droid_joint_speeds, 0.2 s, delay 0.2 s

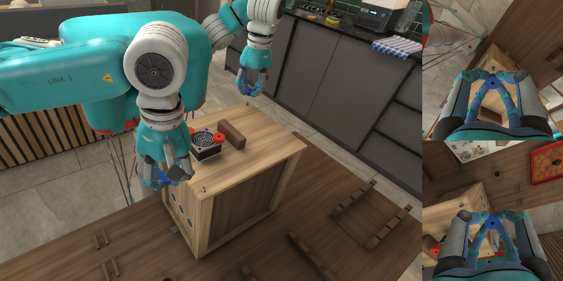R joints 103 41 -67 76 103 -104 -151, 508 -126 320, -1 -1 -100, -86 -51 1, 19, tips 0 -17 122, 16 0 122, 0 16 122, -16 0 122. L joints 144 71 -116 125 -49 73 150, 330 205 319, 0 0 -100, 8 100 0, 20, tips 0 16 122, 16 0 122, 0 -17 121, -17 0 121. Torso joints 376. Base. Camera 769 -221 650, -61 43 -66, 52 85 7

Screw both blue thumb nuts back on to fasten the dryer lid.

[0.10, -0.36, -0.02, -0.49, -0.09, 0.00, -0.19, 0.96, 0.000, 0.000, 0.000, 0.000, 0.000, 0.000, 0.000, 0.000, 0.000, 0.000, 0.000, 0.000, 0.00, 0.00, 0.00, 0.00, 0.00, 0.00, 0.00, 0.96, 0.000, 0.000, 0.000, 0.000, 0.000, 0.000, 0.000, 0.000, 0.000, 0.000, 0.000, 0.000, 0.000, 0.000, 0.000, 0.00]
